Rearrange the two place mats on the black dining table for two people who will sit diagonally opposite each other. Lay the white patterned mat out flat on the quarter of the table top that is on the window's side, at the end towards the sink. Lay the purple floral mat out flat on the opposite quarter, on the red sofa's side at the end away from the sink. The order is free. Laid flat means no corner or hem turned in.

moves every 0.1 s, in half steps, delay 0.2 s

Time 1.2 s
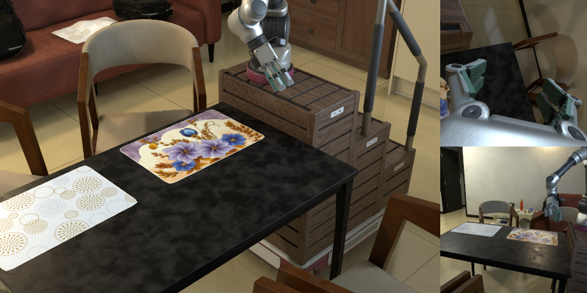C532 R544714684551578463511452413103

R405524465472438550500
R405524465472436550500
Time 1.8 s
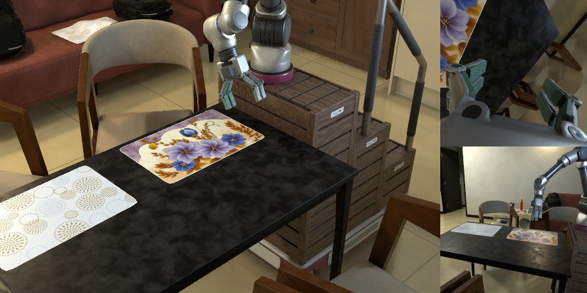C532 R514722673531589466584458466103

R401524463484432550500
R400526462487432550500
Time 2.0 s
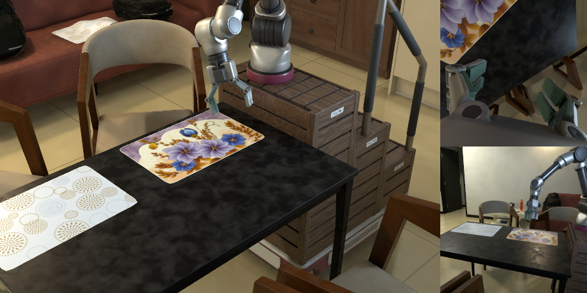C532 R503725668524591467595472490103

R400526462492430549500
R400526462493430548500
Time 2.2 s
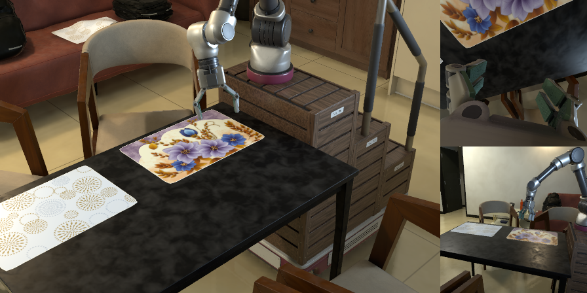C532 R492728665516593468598489516103

R398526463496430548500
R397528462499430548500
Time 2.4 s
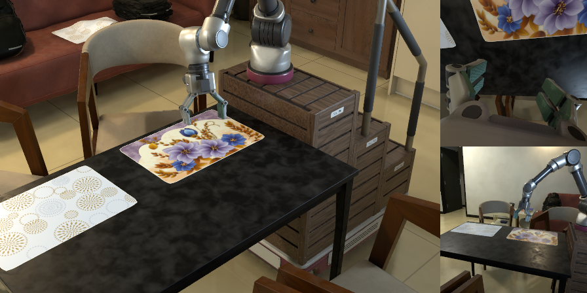C532 R481731660508595468591506541103

R395530460502428548500
R395530460506428547500
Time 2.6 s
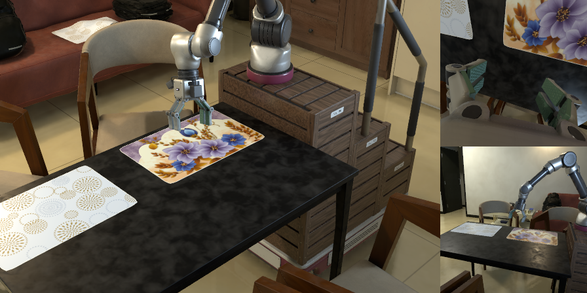C532 R470734656501595469575520563103

R394530459509430548500
R393530460510430546500
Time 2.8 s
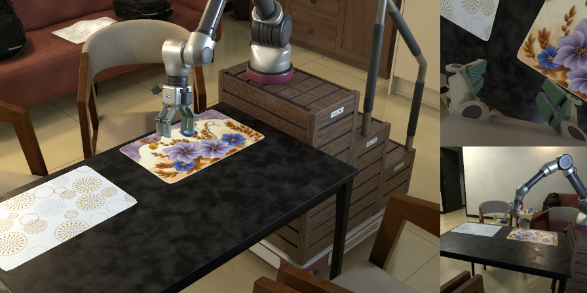C532 R459738652493595469551530581103

R391532458513430547500
R390534460515430545500
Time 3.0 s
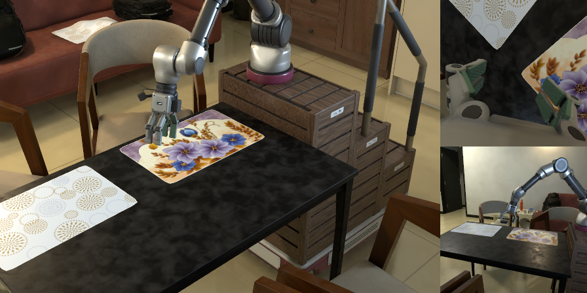C532 R448741648485594470523533592103

R390536457517430545500
R387540457519434544500
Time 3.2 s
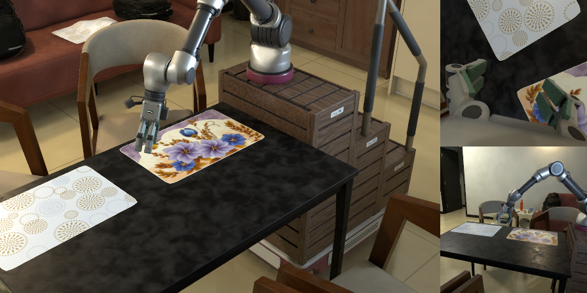C532 R436745644478593471494529596103

R384544456519438539500
R383548455515452530500
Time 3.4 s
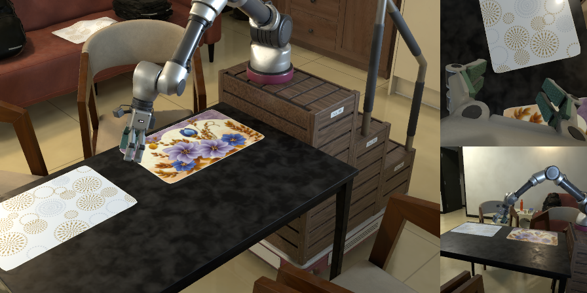C532 R424749639471591471465519592103

R384550456508470519500
R401554461503486513500
